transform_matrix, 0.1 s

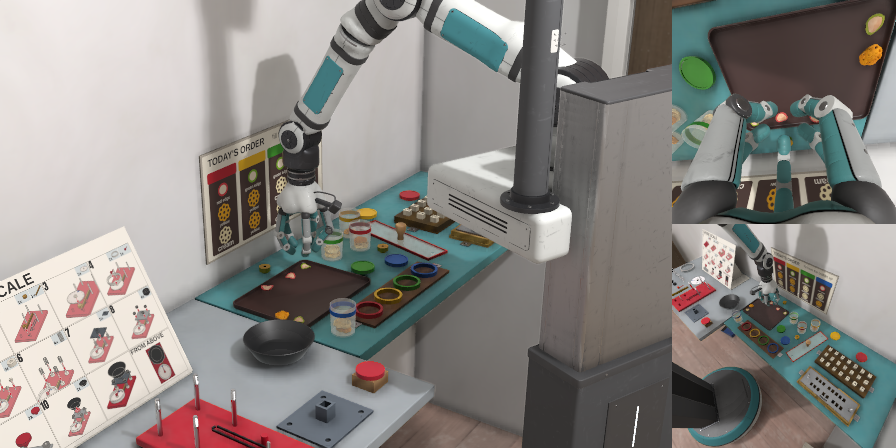R 596 216 100, 1 0 -100, 62 78 0, 37, tips 0 -26 146, 25 -9 146, 16 21 147, -16 22 146, -26 -8 146. Base. Camera -1065 1154 971, 78 -48 -40, -53 -85 -1
matrix: -0.782 0.624 0.007 0.596 0.624 0.782 -0.004 0.216 -0.008 0.001 -1.000 0.100; gripper: 0.037; thumb: 0.000 -0.026 0.146; index: 0.025 -0.009 0.146; middle: 0.016 0.021 0.147; ring: -0.016 0.022 0.146; little: -0.026 -0.008 0.146
base: 0.000 0.000 0.000

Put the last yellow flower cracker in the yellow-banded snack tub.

matrix: -0.782 0.623 0.003 0.562 0.623 0.782 0.000 0.259 -0.003 0.002 -1.000 0.100; thumb: 0.000 -0.026 0.147; index: 0.026 -0.009 0.147; ring: -0.015 0.021 0.146
